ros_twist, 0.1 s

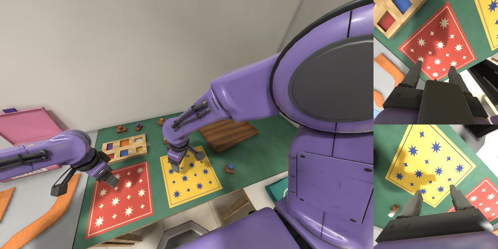R 384 -82 118, 0 0 -100, -74 67 0, 69. L 398 201 140, 0 0 -100, -74 -67 0, 69. Base. Camera 127 -26 618, 66 -22 -72, -32 -95 0

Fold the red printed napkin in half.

right_twist: {linear: {x: -0.005, y: 0.187, z: -0.030}, angular: {x: -0.01, y: -0.04, z: 0.71}}
right_gripper: {position: 0.066}
left_twist: {linear: {x: -0.020, y: 0.128, z: -0.067}, angular: {x: -0.02, y: 0.02, z: -0.78}}
left_gripper: {position: 0.066}
cmd_vel: {linear: {x: 0.000, y: 0.000}, angular: {z: 0.00}}
